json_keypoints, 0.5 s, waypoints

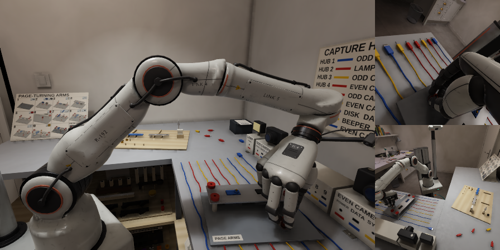R 416 -434 43, -1 1 -100, -98 20 2, 1, tips 21 55 176, 34 77 178, 8 79 178, -14 61 79, -31 59 72. Base. Camera -17 -500 380, 71 65 -27, 67 -74 0
{"arm": {"points": [417.5, -434.9, 162.9, 426.2, -435.8, 42.8, 405.3, -431.5, 43.1], "thumb": [21.4, 55.0, 175.9], "index": [33.6, 76.7, 177.7], "middle": [8.5, 78.6, 177.5], "ring": [-14.4, 61.2, 79.5], "little": [-31.1, 58.9, 72.1]}, "base": [0.0, 0.0, 0.000]}

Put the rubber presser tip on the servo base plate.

{"arm": {"points": [417.2, -435.0, 157.3, 425.3, -435.7, 37.1, 405.7, -431.6, 37.4], "thumb": [21.8, 62.3, 173.4], "index": [32.6, 72.4, 176.4], "middle": [8.2, 75.0, 175.5], "ring": [-14.9, 60.7, 79.7], "little": [-30.4, 58.9, 72.2]}, "base": [-0.1, 0.1, 0.000]}
